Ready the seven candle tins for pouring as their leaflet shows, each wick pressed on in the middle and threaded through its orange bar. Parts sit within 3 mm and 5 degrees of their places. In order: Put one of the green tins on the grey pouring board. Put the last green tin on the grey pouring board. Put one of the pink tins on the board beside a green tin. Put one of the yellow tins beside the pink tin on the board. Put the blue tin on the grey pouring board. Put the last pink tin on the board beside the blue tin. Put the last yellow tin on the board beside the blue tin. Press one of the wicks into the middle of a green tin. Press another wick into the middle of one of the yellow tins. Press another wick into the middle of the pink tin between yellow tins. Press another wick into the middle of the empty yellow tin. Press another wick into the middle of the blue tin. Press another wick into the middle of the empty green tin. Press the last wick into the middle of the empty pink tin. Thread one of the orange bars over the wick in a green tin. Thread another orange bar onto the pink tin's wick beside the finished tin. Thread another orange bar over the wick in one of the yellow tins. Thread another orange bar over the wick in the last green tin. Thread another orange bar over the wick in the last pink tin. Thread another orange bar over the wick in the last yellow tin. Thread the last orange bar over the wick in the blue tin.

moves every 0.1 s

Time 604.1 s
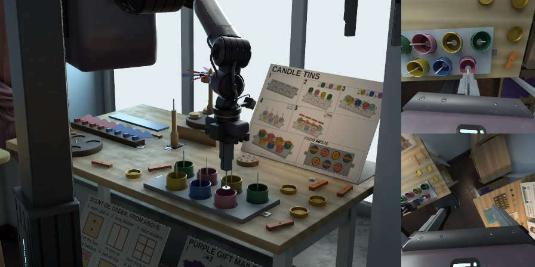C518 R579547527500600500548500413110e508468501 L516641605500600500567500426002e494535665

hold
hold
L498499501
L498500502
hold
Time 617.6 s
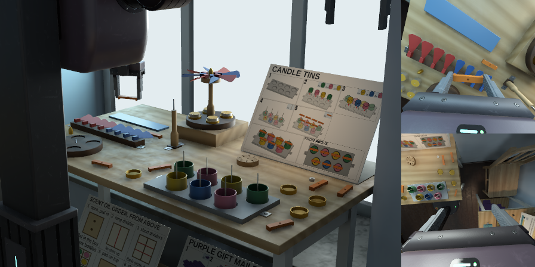C518 R582547572500600500576500435110e524468522 L436635759500600501596500472070e403533699

L534499461500505500500
L530498456500505500500
L526497454500505500500
L523496452499505499500e496494501
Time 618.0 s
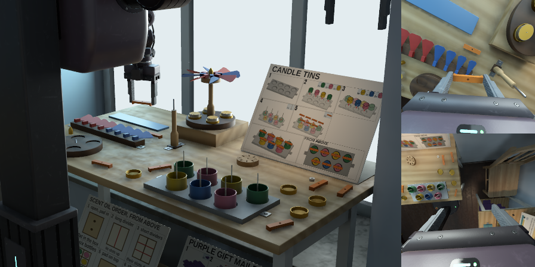C518 R582547572500600500576500435110e524468522 L452635738500600501593500464070e398530699

L521496450499505499500e499494501
L519496450500506500500
L517496450500506500500
L516496449499505500500
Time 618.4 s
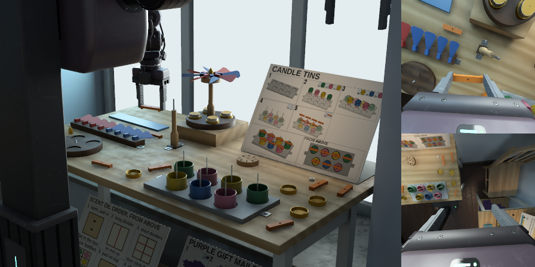C518 R582547572500600500576500435110e524468522 L461633716501600501590500456070e397528700

L514497448499505500500
L513497449500505500500
L514497449500505500500
L513498448499506500500e522501498
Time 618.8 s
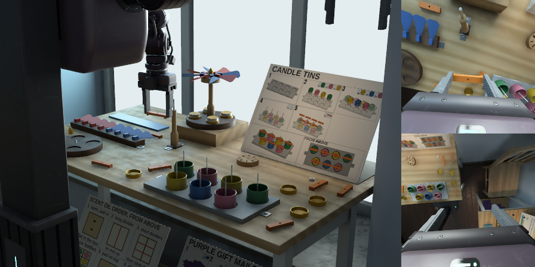C518 R582547572500600500576500435110e524468522 L468632693500600501586500449070e401529699

L513498448499506500500
L514499449500505500500
L515502449500505500500e533504494
L516505450500506500500e536504492
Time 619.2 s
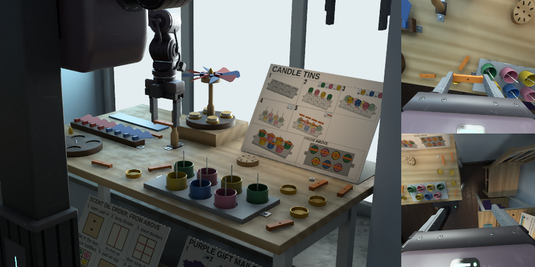C518 R582547572500600500576500435110e524468522 L475632670500600501581500442070e413530698

L518508453500506500500e538510488
L520514459499505500500e537514485
L520519466499504500500
L515519479500503499500
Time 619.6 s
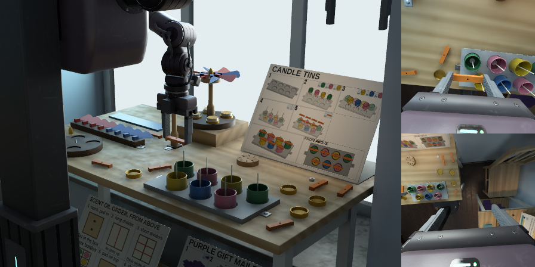C518 R582547572500600500576500435110e524469522 L484639653500600500577500436070e429536691

L510515490500502499500
L504508497
L499502500
hold
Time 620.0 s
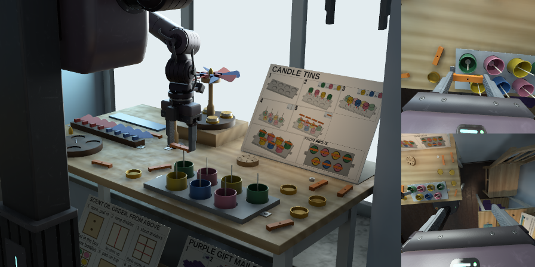C518 R582547572500600500576500435110e524468522 L486643652500600500576500435070e432539689

hold
hold
hold
L498500500
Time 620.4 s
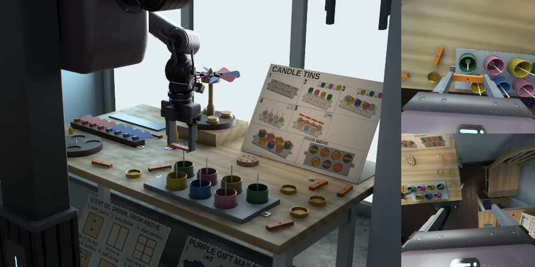C518 R582547572500600500576500435110e524468522 L486643652500600500576500435070e432539689

L498500501
hold
hold
hold
hold
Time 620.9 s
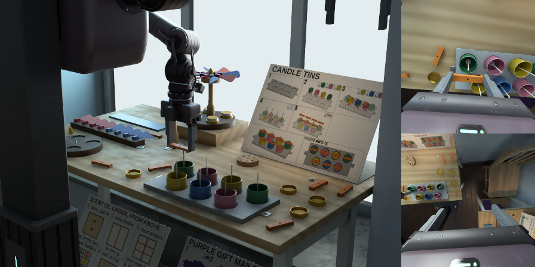C518 R582547572500600500576500435110e524468522 L486643652500600500576500435070e432539689

L502499503
L505499507500501500500
L505501507
L503503505
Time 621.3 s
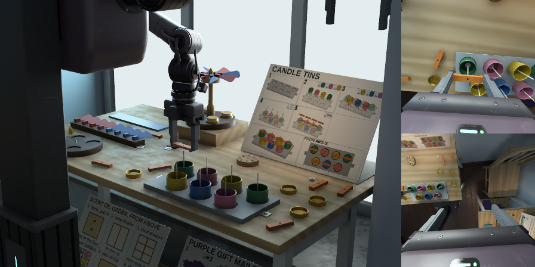C518 R582547572500600500576500435110e524468522 L488643655500600500576500434070e433539689

L500504502
L499504500
L498504499
L498504500
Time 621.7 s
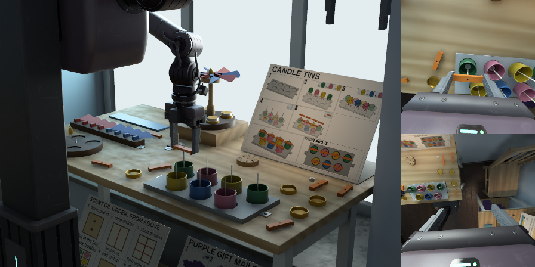C518 R582547572500600500576500435110e524468522 L489645655500600500576500434070e433540688

L499505501
L499505500
hold
L498500500
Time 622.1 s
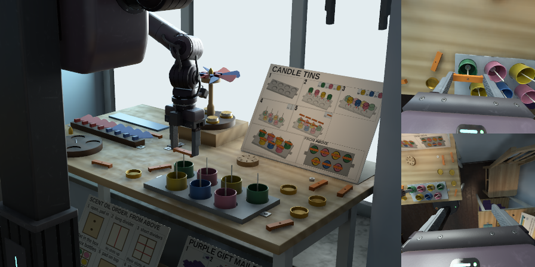C518 R582547572500600500576500435110e524468522 L489647655500600500576500435070e434541688

hold
hold
L499506500
L499512500
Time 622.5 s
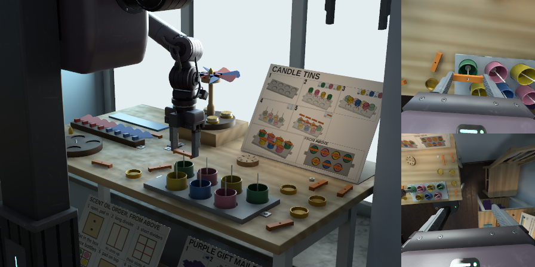C518 R582547572500600500576500435110e524468522 L488649655500600500576500434070e434541688

L499515500
L499514500
L498512500
L498508500500500499510
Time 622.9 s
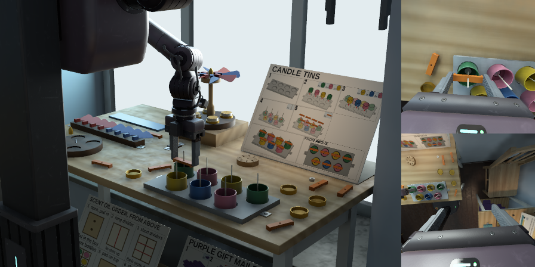C518 R582547572500600500576500435110e524468522 L488655655500600500576500434070e434545686

L499503500500500499505
hold
hold
hold
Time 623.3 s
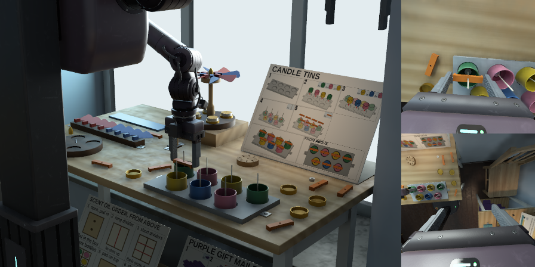C518 R582547572500600500576500435110e524468522 L489656655500600500576500434075e434546686

hold
hold
hold
L497494498
L497489498501500500500
